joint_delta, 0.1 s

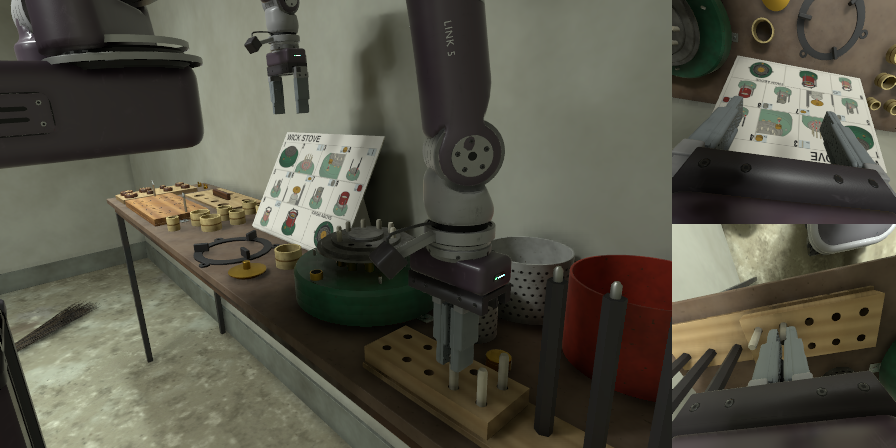R joints 36 33 71 68 1 8 -37, 305 -367 73, 0 1 -100, 0 100 1, 9. L joints 7 38 -3 102 1 43 -8, 487 240 338, 0 -1 -100, 0 100 -1, 94. Torso joints 877. Base. Camera -36 -625 352, 57 77 -28, 80 -60 -6

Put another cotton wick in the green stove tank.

R500497501503501500499491 B500500500
